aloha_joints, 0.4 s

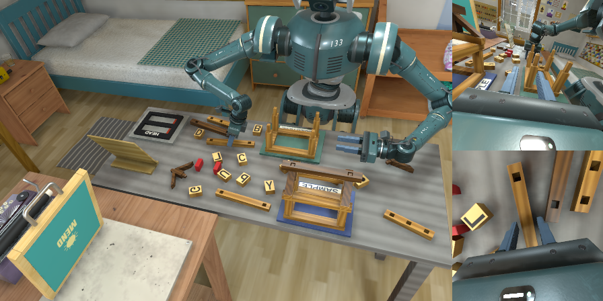R joints 51 63 -73 129 -125 101 -37, 333 -300 28, 5 -30 -95, -98 -17 0, 39. L joints -3 54 -17 112 -40 59 -93, 342 141 132, 6 -100 0, -100 -6 0, 37. Torso joints 433. Base. Camera 1253 183 1001, -62 -35 -70, -38 92 -12
[-0.056, 0.940, -0.304, 1.959, -0.691, 1.025, -1.629, 0.33, 0.885, 1.102, -1.276, 2.251, -2.188, 1.762, -0.640, 0.35, 0.433, 0.000, 0.000, 0.000]

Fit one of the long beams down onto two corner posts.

[-0.056, 0.940, -0.304, 1.959, -0.691, 1.025, -1.629, 0.33, 0.865, 1.103, -1.290, 2.230, -2.218, 1.730, -0.648, 0.35, 0.433, 0.000, 0.000, 0.000]
